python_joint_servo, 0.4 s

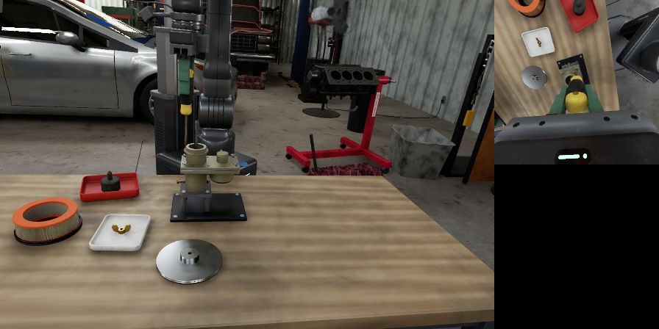R joints 46 11 80 -1 88 98, 281 -331 296, -1 -1 -100, -58 81 0, 32. Torso joints 385. Base. Camera 863 -846 439, -56 73 -39, 77 63 7
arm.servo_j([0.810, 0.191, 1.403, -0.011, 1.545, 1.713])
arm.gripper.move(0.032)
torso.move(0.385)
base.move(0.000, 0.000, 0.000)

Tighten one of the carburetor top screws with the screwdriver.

arm.servo_j([0.816, 0.201, 1.397, -0.002, 1.547, 2.650])
arm.gripper.move(0.022)
